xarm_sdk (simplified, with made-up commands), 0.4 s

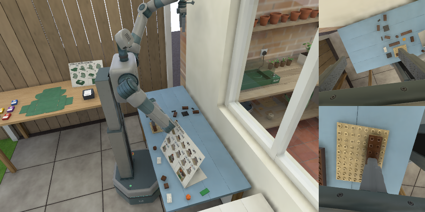R 206 91 42, 0 0 -100, -99 -17 0, 0. L 532 412 817, 0 0 -100, 0 -100 0, 128. Base. Camera 238 -1368 1358, 2 80 -60, 99 -7 -7
right.set_servo_cartesian([206.3, 90.8, 41.7, -179.9, -0.1, -80.3])
right.set_gripper_position(0)
left.set_servo_cartesian([531.6, 411.6, 816.8, 179.9, 0.1, 0.0])
left.set_gripper_position(850)
base.move(0.0, 0.0, 0.0)

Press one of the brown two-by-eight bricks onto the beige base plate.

right.set_servo_cartesian([227.4, 85.3, 64.9, -180.1, -0.1, -70.6])
right.set_gripper_position(266)
left.set_servo_cartesian([533.2, 413.7, 816.6, 179.9, 0.1, 0.0])
base.move(0.0, 0.1, 0.0)
